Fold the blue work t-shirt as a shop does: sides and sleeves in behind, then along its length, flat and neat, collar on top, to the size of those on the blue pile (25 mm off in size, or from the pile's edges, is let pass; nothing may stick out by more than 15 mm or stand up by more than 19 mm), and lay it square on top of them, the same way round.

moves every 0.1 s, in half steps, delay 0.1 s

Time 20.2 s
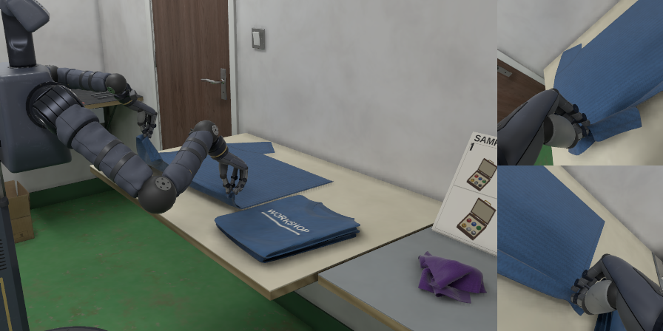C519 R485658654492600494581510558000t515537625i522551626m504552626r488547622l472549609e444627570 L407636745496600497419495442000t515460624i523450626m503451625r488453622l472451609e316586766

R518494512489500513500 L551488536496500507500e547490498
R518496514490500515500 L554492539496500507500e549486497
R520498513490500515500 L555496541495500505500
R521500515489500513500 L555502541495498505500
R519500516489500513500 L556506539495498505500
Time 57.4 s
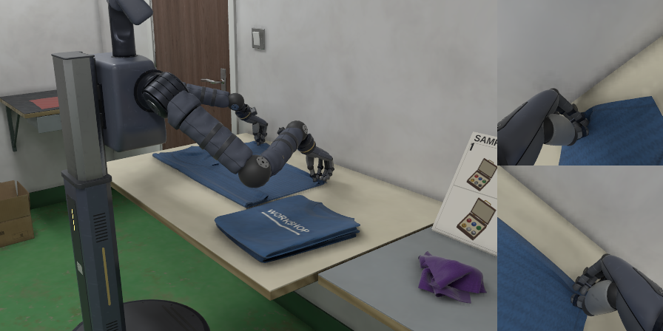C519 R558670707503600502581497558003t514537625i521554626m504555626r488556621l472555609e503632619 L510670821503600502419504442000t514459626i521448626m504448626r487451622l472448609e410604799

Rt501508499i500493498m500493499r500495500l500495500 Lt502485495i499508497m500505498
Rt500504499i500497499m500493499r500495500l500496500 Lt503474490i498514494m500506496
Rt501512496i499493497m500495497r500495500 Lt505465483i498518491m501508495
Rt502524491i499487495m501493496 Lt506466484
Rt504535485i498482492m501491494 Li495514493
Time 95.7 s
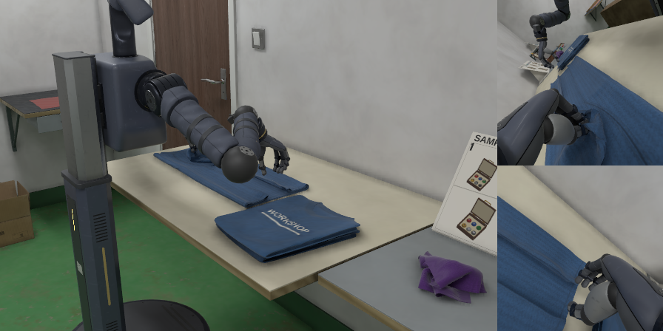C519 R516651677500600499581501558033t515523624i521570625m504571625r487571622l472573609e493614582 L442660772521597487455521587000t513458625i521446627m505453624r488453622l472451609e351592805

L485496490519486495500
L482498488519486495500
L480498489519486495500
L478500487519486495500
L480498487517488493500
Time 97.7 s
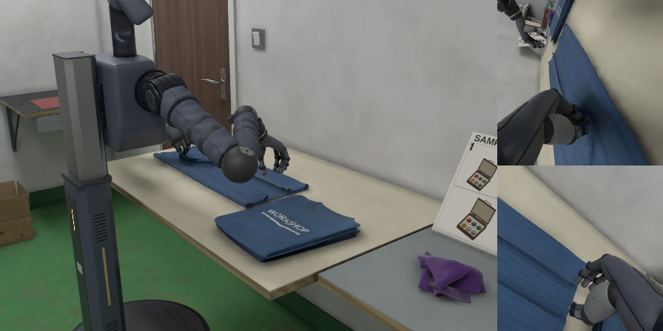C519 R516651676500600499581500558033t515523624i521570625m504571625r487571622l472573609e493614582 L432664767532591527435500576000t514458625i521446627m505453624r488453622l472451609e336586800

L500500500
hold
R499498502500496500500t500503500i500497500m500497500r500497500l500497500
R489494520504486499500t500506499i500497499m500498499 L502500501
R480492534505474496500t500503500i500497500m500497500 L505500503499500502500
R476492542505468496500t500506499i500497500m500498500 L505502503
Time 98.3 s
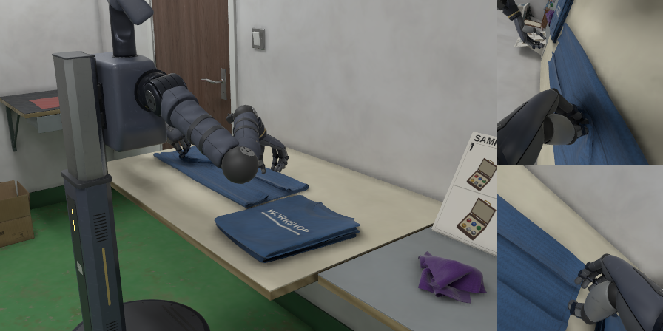C519 R514650681501600501575498567026t515527624i521568625m504569625r487568622l472570609e494615583 L432664767531591527435500576000t514458625i521446627m505453624r488453622l472451609e336586800

R475492544506466498500t500499501i500500501 L505502503499500502500
R475492544506466498500t500505499i500498499 L505502503
R475492544506468498500t500498501i500501500 L505502503498498501500
R477494544506468498500t500498500 L503502503497498503500
R477496544506468498500 L503502503
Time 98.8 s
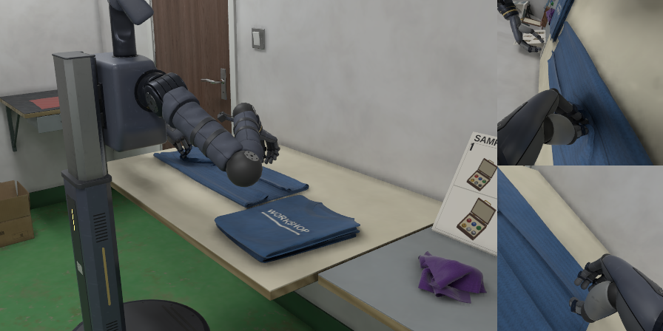C519 R507648693502600507550493586024t515528624i521567625m504567625r487568622l472570609e497620590 L433665768529592525435500576000t514458625i521446627m505453624r488453622l472451609e338587801

R474498542506468498500
R474498542507468496500
R476498542507468496500
R474496542506468498500
R475498544506468498500
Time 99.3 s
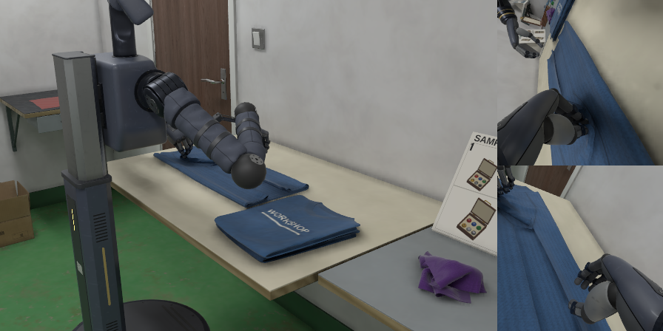C519 R500647705502599513521487597026t515526624i521567625m504567625r487568622l472570609e499625599 L434665768528593525435500576000t514458625i521446627m505453624r488453622l472451609e338587801

R475500544506466498500
R474500542506466498500
R476500542506468498500
R476500542506470500500
R474500542507472502500
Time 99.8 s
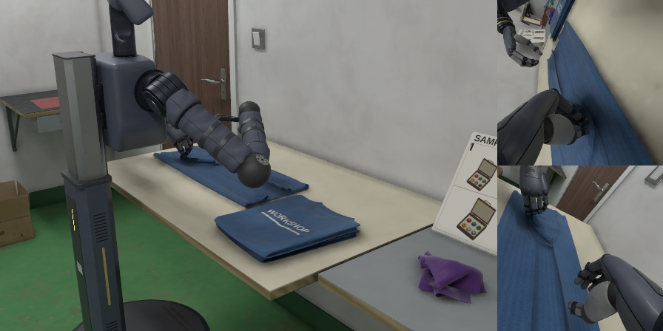C519 R493647717498598518489482598026t515526624i521567625m504567625r487568622l472570609e503628610 L434665768528593525435500576000t514458625i521446627m505453624r488453622l472451609e338587801

R474502542507472504500
R474504542507470504500
R477506544505470503500
R476508542505472503500
R476508542507472504500
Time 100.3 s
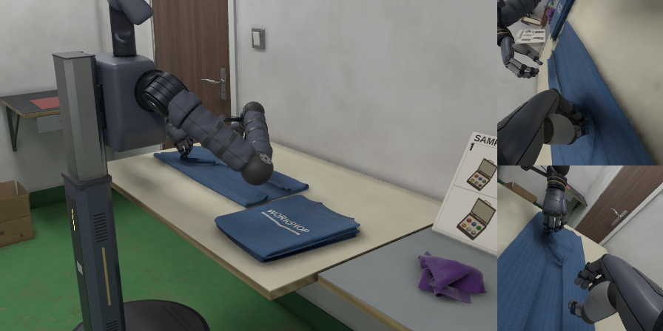C519 R485648730489597522463476590026t515526624i521567625m504567625r487568622l472570609e505631623 L434665768528593525435500576000t514458625i521446627m505453624r488453622l472451609e338587801

R474510542507472504500
R475510544507472504500
R475512544505470505500
R474514542505470503500
R474514542507472502500
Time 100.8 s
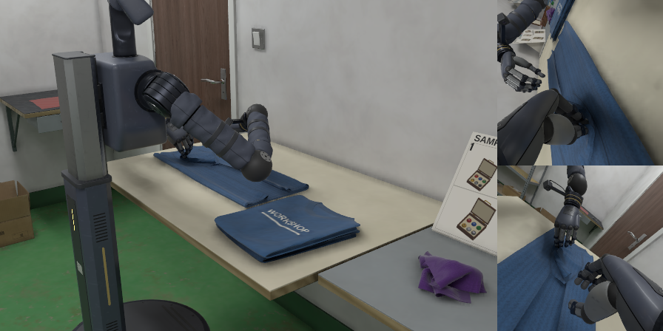C519 R478652742479595523441469575026t515526624i521567625m504567625r487568622l472570609e504634638 L434665768528593525435500576000t514458625i521446627m505453624r488453622l472451609e338587801

R476514542507472502500
R474516542505470503500
R475516544505470505500
R476516542505474505500
R484510525504484501500
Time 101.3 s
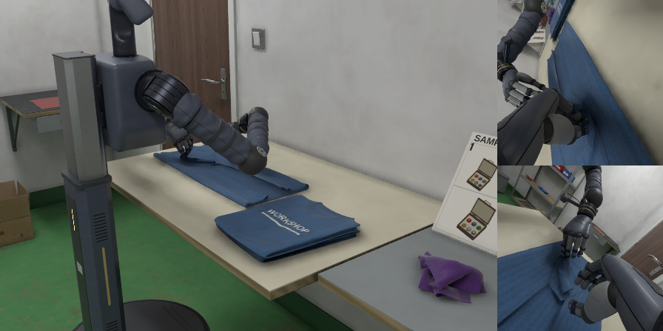C519 R470656754469593521424463554026t515526624i521567625m504567625r487568622l472570609e500634656 L434665768528593525435500576000t514458625i521446627m505453624r488453622l472451609e338587801

hold
hold
hold
R499512502
R495524505
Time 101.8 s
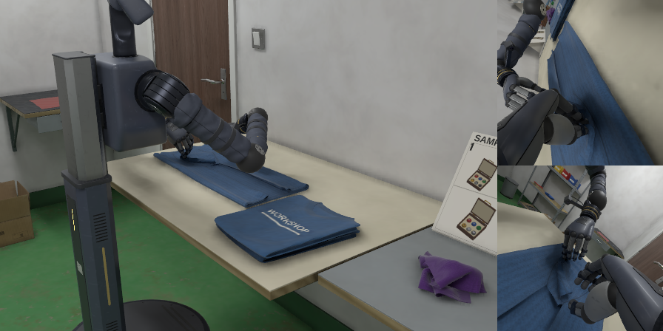C519 R470657755469593521423463552026t515526624i521567625m504567625r487568622l472570609e499635658 L434665768528593525435500576000t514458625i521446627m505453624r488453622l472451609e338587801

R493526506
R496522507500502500500
R496516507
R492514508
R490512509
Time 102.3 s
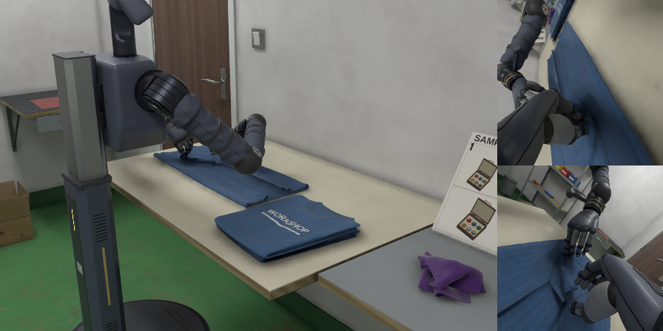C519 R468663757469593521423463552026t515526624i521567625m504567625r487568622l472570609e497636659 L434665768528593525435500576000t514458625i521446627m505453624r488453622l472451609e338587801

R490510509
R490506509
R490504509
R493502506
hold
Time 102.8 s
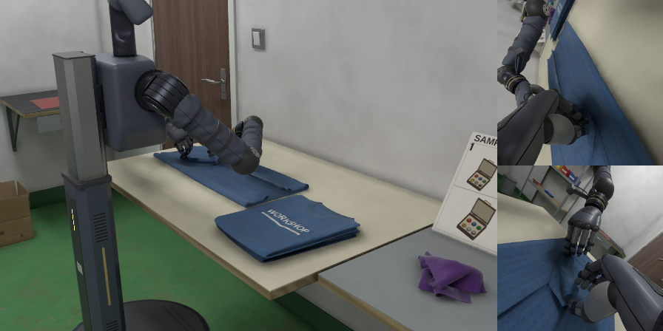C519 R465665759470593521423463552026t515526624i521567625m504567625r487568622l472570609e495637661 L434665768528593525435500576000t514458625i521446627m505453624r488453622l472451609e338587801

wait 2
Rt500505500i500495500m500495500r500494500l500495500
hold
Ri500495500m500495500r500494500l500495500
Rt500504500i500495500m500495500r500494500l500495500
Rt500503500i500495500m500495500r500494500l500495500
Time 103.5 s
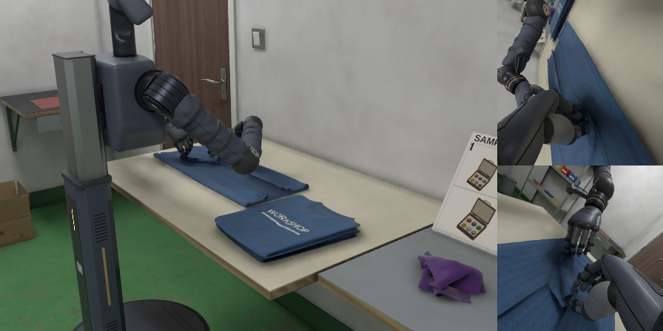C519 R465665759470593521423463552016t515531624i521562625m504562625r487562622l472565609e495637661 L434665768528593525435500576000t514458625i521446627m505453624r488453622l472451609e338587801

Rt500504500i500495500m500495500r500494499l500495500
Rt500504500i500494500m500495500r500494499l500495500
Rt500504500i500494500m500495500r500494500l500495500
Rt500504500i500494500m500495500l501495500
Rt500504500i500494499m500495500r500495500l501495500
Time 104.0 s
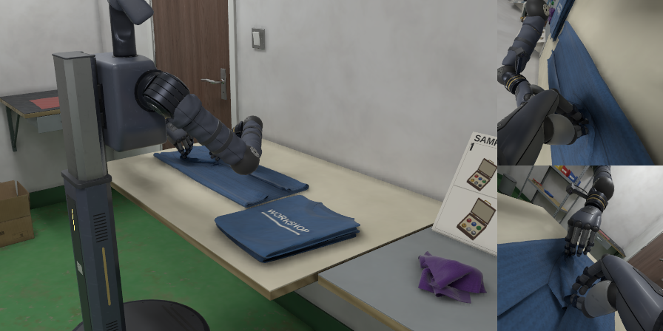C519 R465665759470593521423463552003t515536624i521554626m504554625r487553622l472557609e495637661 L434665768528593525435500576000t514458625i521446627m505453624r488453622l472451609e338587801

Rt500504500i500494499m500495500r500495500l500495500
Rt500505500i500495499m500495500l500495500
Rt500506500m500496500l500496500
Rt500507500
Rt500508499
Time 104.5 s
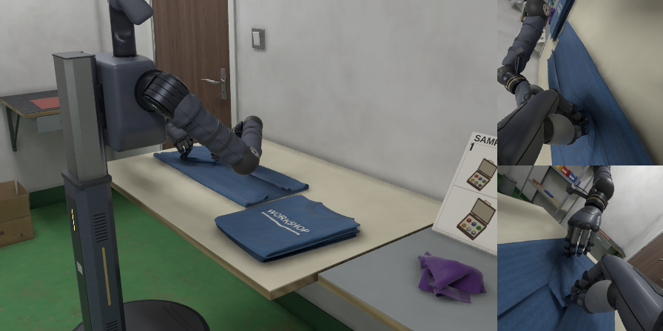C519 R465665759470593521423463552000t515539625i521549625m504548626r487547622l472550609e495637661 L434665768528593525435500576000t514458625i521446627m505453624r488453622l472451609e338587801

Rt501507498i500497499m500498499l500499500
Rt502514495i499493498m500496498
Rt502520492i499489496m500494497
Rt503522491i498488495m501494496
hold
hold
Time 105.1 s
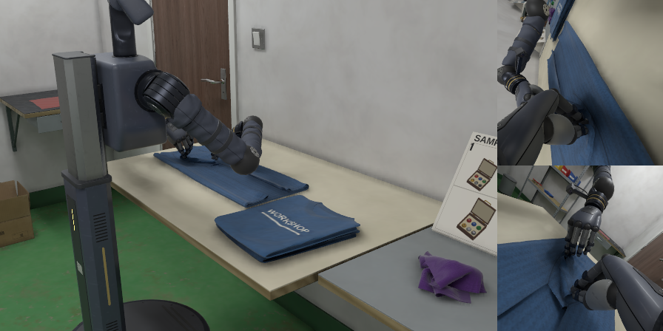C519 R465665759470593521423463552000t514543625i520550626m504547626r487547622l472549609e495637661 L434665768528593525435500576000t514458625i521446627m505453624r488453622l472451609e338587801

Rt503519492m500494497
hold
hold
hold
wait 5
R498492494504504491500
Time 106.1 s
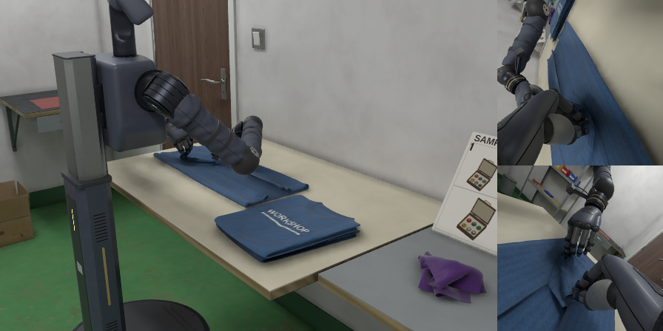C519 R465665759470593521423463552000t513543624i519550626m503547626r487547622l472549609e495637661 L434665768528593525435500576000t514458625i521446627m505453624r488453622l472451609e338587801

R495486491509506481500
R494486487510506476500
R496488486510508476500
R496492486512508476500
R494496485512506476500
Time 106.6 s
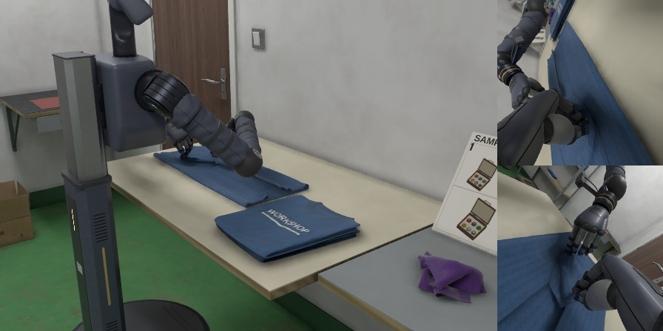C519 R465662757491594532420474555000t513543624i519550626m503547626r487547622l472549609e498637654 L434665768528593525435500576000t514458625i521446627m505453624r488453622l472451609e338587801

R494500485512506476500
R493504483512504476500t502500500i502500500m501503500r500504500l500504500
R493506483513504478500
R493510483513504478500t501500500i502500500m500503500
R493516481513502478500t501502499
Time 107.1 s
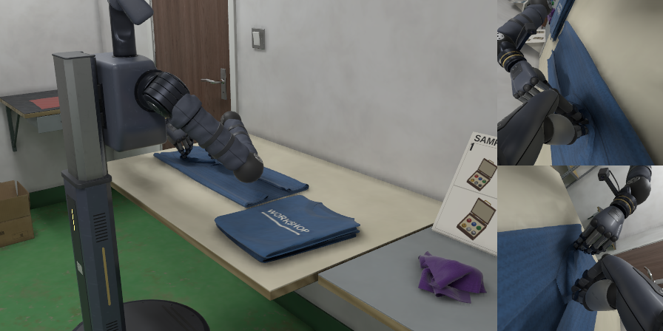C519 R464663753514589543418486556000t514542625i521552626m504550626r487551622l472552609e498639646 L434665768528593525435500576000t514458625i521446627m505453624r488453622l472451609e338587801

R493516481513502478500t500503499i500498499
R494510487506502486500m500499499
Rt501503499i499497499
R500502500500500500500t501504498
hold
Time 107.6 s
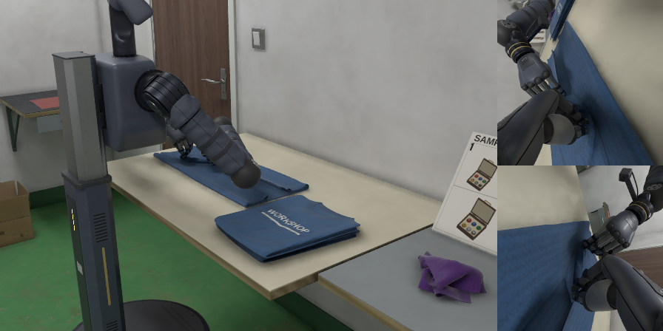C519 R463665750524585548418491556000t514542624i521552626m504550625r487551622l472553609e496641642 L434665768528593525435500576000t514458625i521446627m505453624r488453622l472451609e338587801

Rt501504499i500497499
hold
R502496499499500502500i500498499m501500500r500501500l500501500
R508486498494500510500t501496500i500506501m500506501r500507500l499507501
R512480497492498515500t501487500i500513500m500516502r500510500l500512501
R512482499490498517500t501484500i500515500m500513500r500513500l500514500
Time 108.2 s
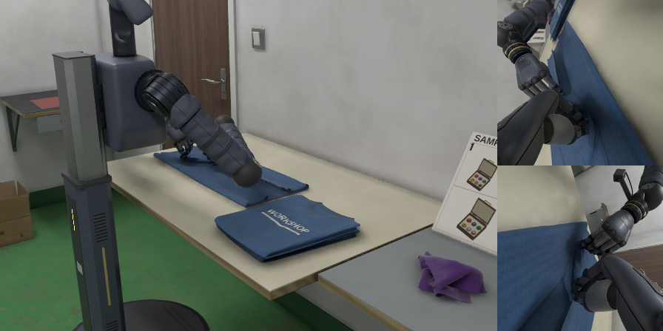C519 R465663750518588545418488556002t515539624i521556626m504556626r487556622l471559610e498640642 L434665768528593525435500576000t514458625i521446627m505453624r488453622l472451609e338587801

R511486501491496519500t500486500i500514500m500510499r501508499l501509499
R507490504491494519500i500506499m500506499r500509500l501507499
R510492508489494520500
R510494508489496522500l500503500
R511494509489496522500r500501500
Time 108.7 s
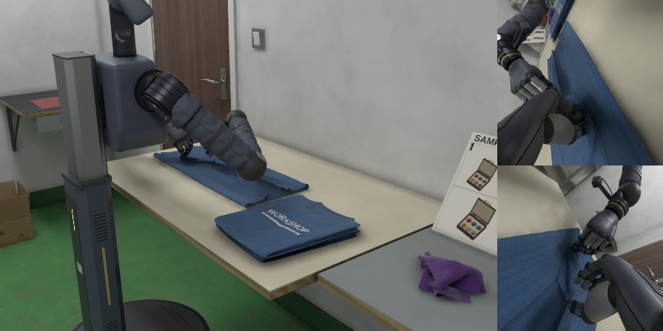C519 R467660751499593536419478554027t515526624i521568625m504568625r487569622l473570609e501636646 L434665768528593525435500576000t514458625i521446627m505453624r488453622l472451609e338587801

R511496509489494522500
R511496511489494522500
R510496514489494522500
R511498516489494522500
R511500518489494522500
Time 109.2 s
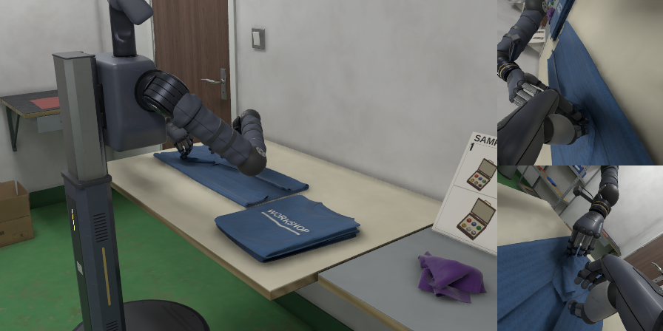C519 R469659754477594526422467553028t515525624i521568625m504568625r487569622l472571609e500635654 L434665768528593525435500576000t514458625i521446627m505453624r488453622l472451609e338587801

R509498516492496517500
R502498508496498507500
R500500500499500502500
hold
hold
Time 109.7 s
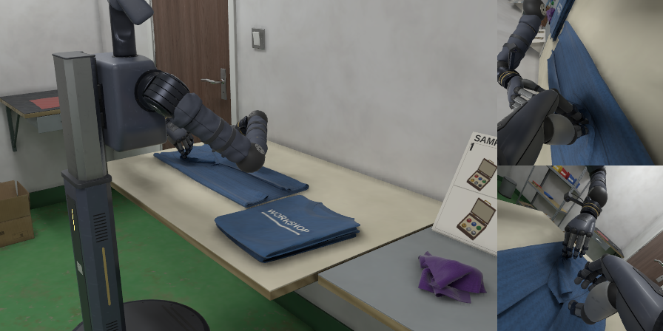C519 R470659756469593521424462553028t515525624i521568625m504568625r487569622l472571609e499634658 L434665768528593525435500576000t514458625i521446627m505453624r488453622l472451609e338587801

R501510502504500505500
R499520502507500511500
R497522503509500512500
R495518504509500512500
R493514506508500512500
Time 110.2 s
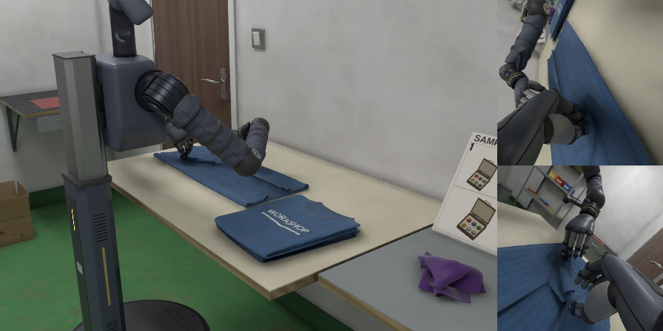C519 R469663756461588527427453550028t515525624i521568625m504568625r487569622l472571609e496638657 L434665768528593525435500576000t514458625i521446627m505453624r488453622l472451609e338587801

R492510508507500511500
R490506509
R488504509502500501500
R484502511
R481502514e499498511
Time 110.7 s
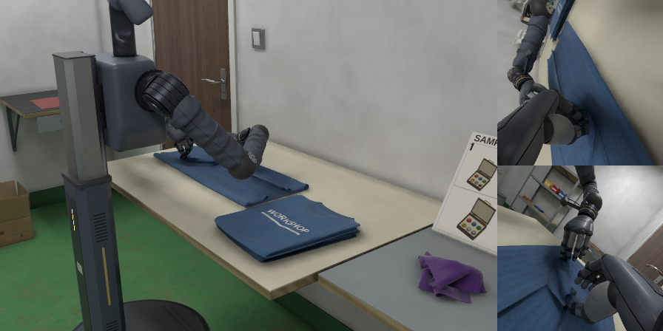C519 R465665759456585530430447548028t515525624i521568625m504568625r487569622l472571609e493640659 L434665768528593525435500576000t514458625i521446627m505453624r488453622l472451609e338587801

R477500515
R479500514
R488500509
R497500503
hold
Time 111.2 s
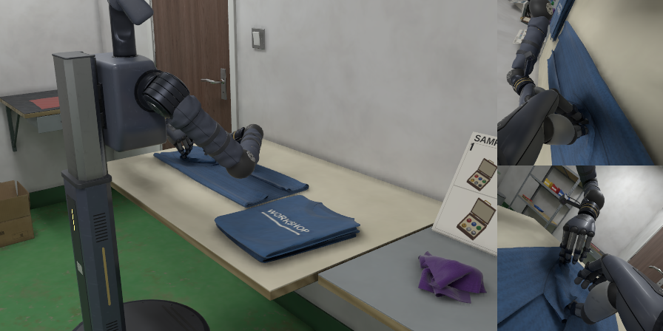C519 R461665762457585530430447548028t515525624i521568625m504568625r487569622l472571609e492640661 L434665768528593525435500576000t514458625i521446627m505453624r488453622l472451609e338587801

hold
R501500498t500505500i500496500m500495500r500495500l500495500
R503500497
Rm500495500r500495500l500495500
R503500497t500504500i500496500m500495500r500495500l500495500
R503500497t500504500i500496500m500495500r500495500l500495500
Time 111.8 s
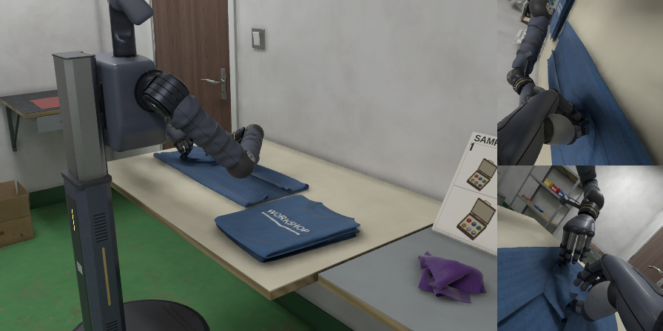C519 R462665762457585530430447548018t515530624i521564625m504562625r487563622l472565609e492640661 L434665768528593525435500576000t514458625i521446627m505453624r488453622l472451609e338587801

R503500497m500495500r500495500l500495500
R503502497t500504500i500496500m500494500r500495500l500495500
R503502497t500504500i500496500m500495500r500495500l500495500
R503500497t500504500i500496500m500494500r500495500l500495500
R503500497t500504500i500496500m500494500r500494500l501495500
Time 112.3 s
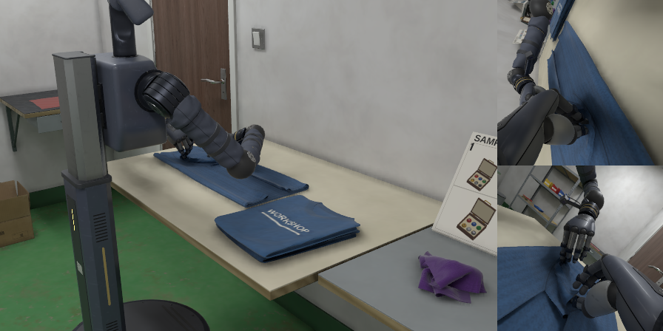C519 R463665761457585530430447548005t515536624i521557625m504554626r487555622l472557609e492640660 L434665768528593525435500576000t514458625i521446627m505453624r488453622l472451609e338587801

Rt500504500i500496500m500494500r500494500l501495500
Rt500504500i500496500m500494499r500494500l500495500
Rt500505500i500495500r500495500l500495500
Rt500505500i500495500m500498500
Rt500506500i499494499
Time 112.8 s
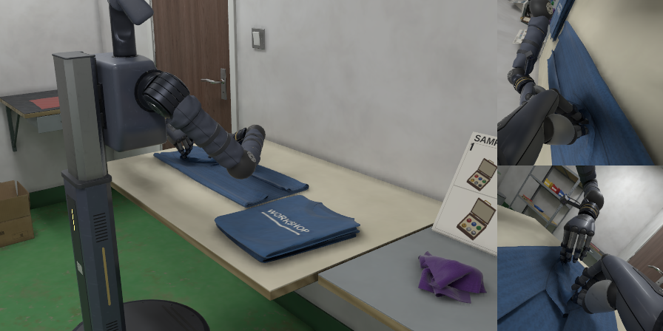C519 R463665761457585530430447548000t515539625i522554626m504547625r487547622l472550609e492640660 L434665768528593525435500576000t514458625i521446627m505453624r488453622l472451609e338587801

Rt500507499i499493498
Rt500507498i499494498m500498499
Rt501514495i499490497m501496498
R500498500t502521492i498486495m501494497
R501492496501502489500t502522491m501494497
R499486490502506479500
R498484486506510476500i499486495
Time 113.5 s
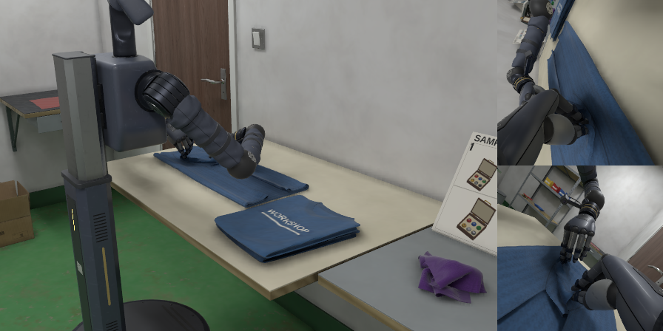C519 R463664760462587531428451548000t514541625i520552626m504546625r487547622l472549609e494640658 L434665768528593525435500576000t514458625i521446627m505453624r488453622l472451609e338587801

R498484484506510476500
R496490485506508476500
R496494486506508476500
R496498485506506478500
R498500484507504479500
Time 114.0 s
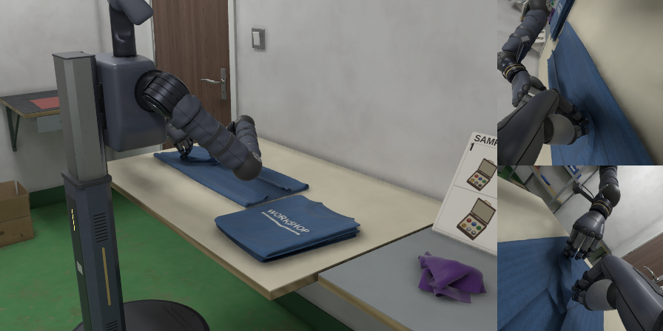C519 R463661757486591538422466553000t514541625i520552626m504546625r487547622l472549609e498638650 L434665768528593525435500576000t514458625i521446627m505453624r488453622l472451609e338587801

R496502485505504480500
R495504483503504481500
R495508483505504480500
R495512483505504480500
R493514483505504480500
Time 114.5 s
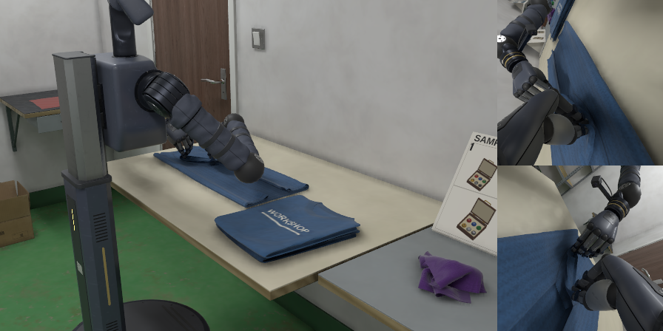C519 R463663752505590543419479554000t514541625i520552626m504546625r487547622l472549609e498639644 L434665768528593525435500576000t514458625i521446627m505453624r488453622l472451609e338587801

R493514483505502482500
R497508488503502489500
hold
R500500500
hold
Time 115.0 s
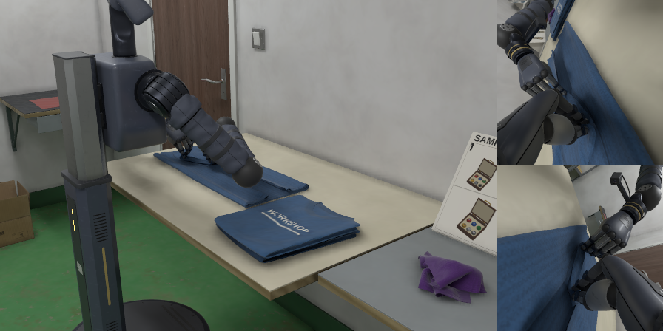C519 R462665750516588545418486556000t514542625i520552626m504546625r487547622l472549609e497640642 L434665768528593525435500576000t514458625i521446627m505453624r488453622l472451609e338587801

hold
R505490503 L502482501
R508478506 L505466505
R511474509 L508460508
R511474509 L510462508498502501500
R513474509 L513462509
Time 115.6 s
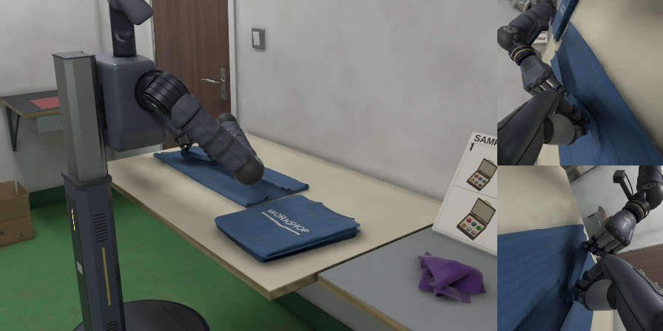C519 R464661751516588546418486556000t514542625i520552626m504546625r487547622l472549609e499638644 L435658769529593525435500576000t514458625i521446627m505453624r488453622l472451609e337585800

R513474511 L513462511
R514476513 L514460513
R516476512 L516460514
R516476512 L519462516
R516476514 L521462517
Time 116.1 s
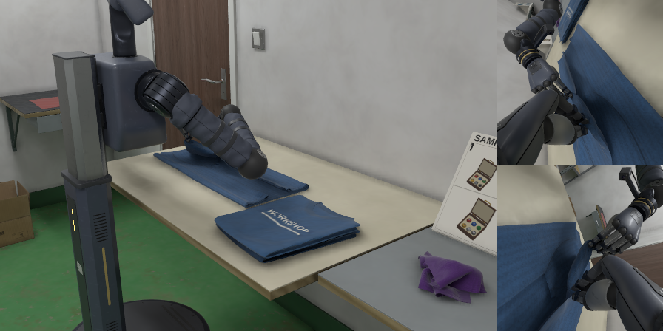C519 R468654754516588545418486556000t514542625i520552626m504546625r487547622l472549609e502634648 L439647772529593524435500576000t514458625i521446627m505453624r488453622l472451609e338584801

R518476514 L524462518
R521476515 L526462520
R521478515 L529462523e520492513
R521478517 L531462523
R522478519 L534462524
